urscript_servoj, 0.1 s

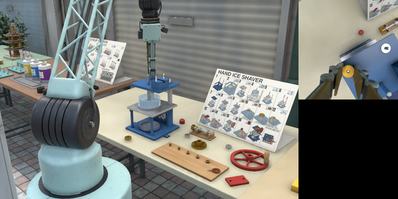R joints 64 32 97 0 51 -116, 365 -699 270, 0 0 -100, -79 61 0, 28. Torso joints 31. Base. Camera -679 416 686, 65 -68 -35, -73 -68 -3
servoj([1.1229, 0.5562, 1.6906, -0.0040, 0.8978, -2.0304])
rq_move(214)
set_torso([0.031])
set_base([0.000, 0.000, 0.0000])

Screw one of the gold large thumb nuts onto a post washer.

servoj([1.1248, 0.5583, 1.6912, -0.0023, 0.8961, -1.6669])
rq_move(254)
set_base([0.000, 0.000, -0.0002])
